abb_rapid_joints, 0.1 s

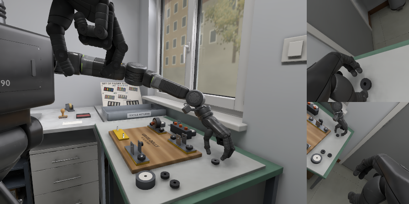R joints -23 132 43 121 112 -43 24, 417 -158 347, 0 0 -100, 82 58 0, 37, tips 15 21 124, 24 72 125, 6 73 125, -10 40 66, -22 39 59. L joints 85 28 -106 46 111 -35 -20, 683 223 53, 0 0 -100, -87 50 0, 39, tips 15 -20 124, 24 -74 125, 6 -75 125, -10 -40 66, -22 -39 60. Torso joints 275. Base. Camera 567 -385 335, -20 97 -15, 98 21 2
T_ROB_R: MoveAbsJ [-23.3,132.4,42.6,121.0,111.5,-43.1,24.3], vmax, fine, tool0;
T_ROB_R: g_MoveTo 36.8;
T_ROB_R: Set_thumb [14.8,20.9,124.4];
T_ROB_R: Set_index [23.5,72.4,125.5];
T_ROB_R: Set_middle [6.0,72.9,124.9];
T_ROB_R: Set_ring [-9.6,40.2,65.6];
T_ROB_R: Set_little [-21.6,39.3,59.0];
T_ROB_L: MoveAbsJ [85.1,27.8,-105.8,46.5,110.8,-35.3,-19.5], vmax, fine, tool0;
T_ROB_L: g_MoveTo 39.4;
T_ROB_L: Set_thumb [15.3,-19.9,124.1];
T_ROB_L: Set_index [24.0,-74.0,125.1];
T_ROB_L: Set_middle [6.3,-74.6,125.3];
T_ROB_L: Set_ring [-9.9,-40.4,66.1];
T_ROB_L: Set_little [-21.6,-38.7,59.8];
Set_torso [274.8];
Set_base [0.0,0.0,0.0];

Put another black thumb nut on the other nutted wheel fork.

T_ROB_R: MoveAbsJ [-23.2,132.4,42.6,121.0,111.5,-43.2,24.3], vmax, fine, tool0;
T_ROB_R: g_MoveTo 36.7;
T_ROB_R: Set_thumb [14.4,20.9,124.2];
T_ROB_R: Set_index [23.7,72.0,125.7];
T_ROB_R: Set_middle [6.1,72.2,125.0];
T_ROB_R: Set_ring [-9.6,40.2,65.7];
T_ROB_R: Set_little [-21.3,39.3,58.7];
T_ROB_L: MoveAbsJ [82.6,26.4,-105.0,43.4,112.0,-34.2,-22.3], vmax, fine, tool0;
T_ROB_L: g_MoveTo 39.3;
T_ROB_L: Set_thumb [15.5,-20.4,124.1];
T_ROB_L: Set_index [24.1,-73.6,125.1];
T_ROB_L: Set_middle [6.3,-74.7,125.2];
T_ROB_L: Set_ring [-9.9,-40.6,66.2];
T_ROB_L: Set_little [-21.3,-38.6,59.7];
